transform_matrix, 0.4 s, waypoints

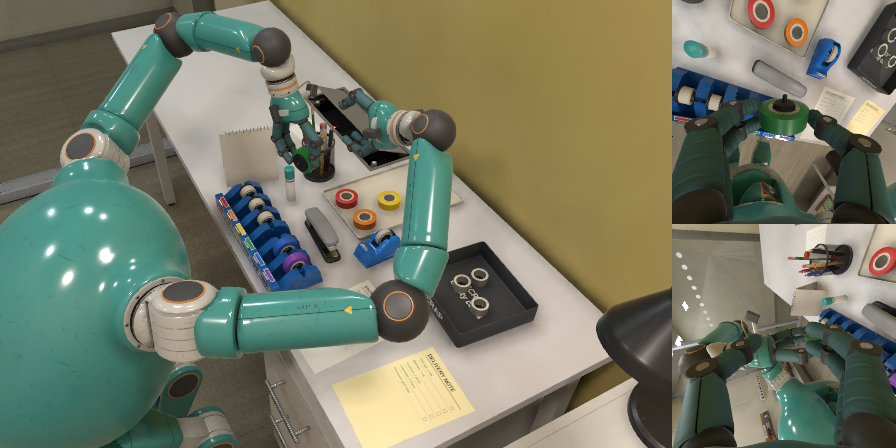R 542 -22 313, -10 91 -39, 3 -39 -92, 48, tips 0 -33 145, 12 32 146, -12 32 146. L 474 44 214, 11 -24 -96, 26 -93 26, 48, tips 0 33 145, 12 -33 147, -12 -32 146. Base. Camera -22 -874 985, 39 62 -68, 85 -53 0
right matrix: 0.994 0.027 -0.102 0.542 0.104 -0.392 0.914 -0.022 -0.016 -0.920 -0.392 0.313; gripper: 0.048; thumb: 0.000 -0.033 0.145; index: 0.012 0.032 0.146; middle: -0.012 0.032 0.146
left matrix: 0.958 0.265 0.106 0.474 0.283 -0.929 -0.240 0.044 0.035 0.261 -0.965 0.214; gripper: 0.048; thumb: 0.000 0.033 0.145; index: 0.012 -0.033 0.147; middle: -0.012 -0.032 0.146
base: 0.000 0.000 0.000

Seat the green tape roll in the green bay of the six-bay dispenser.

right matrix: 0.994 0.027 -0.102 0.542 0.105 -0.392 0.914 -0.022 -0.015 -0.920 -0.393 0.313; middle: -0.012 0.033 0.147
left matrix: 0.913 -0.382 0.141 0.447 -0.359 -0.918 -0.166 0.042 0.193 0.101 -0.976 0.179; gripper: 0.033; thumb: 0.000 0.019 0.142; index: 0.012 -0.021 0.145; middle: -0.012 -0.022 0.144
